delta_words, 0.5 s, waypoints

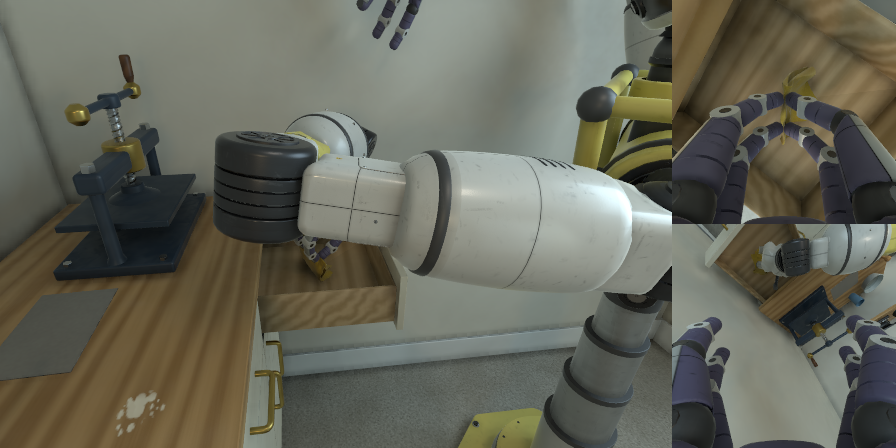R 87 -10 1030, -56 82 -9, -41 -37 -84, 202, tips 29 -117 235, 29 116 235, -29 116 235, -29 -116 235. L -69 564 946, -32 93 16, 74 14 65, 1, tips 29 14 235, 29 -12 236, -29 -13 236, -29 12 236. Camera 1350, -1 46 89, 100 1 0

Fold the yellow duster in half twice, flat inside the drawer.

R right 0 tipaway 0t500500500i500500500m500500500r500500500 L right 15 up 29 near 17 tipaway 5 ccw 14 tipleft 8 close 1t500491497i500514494m500514494r500487495
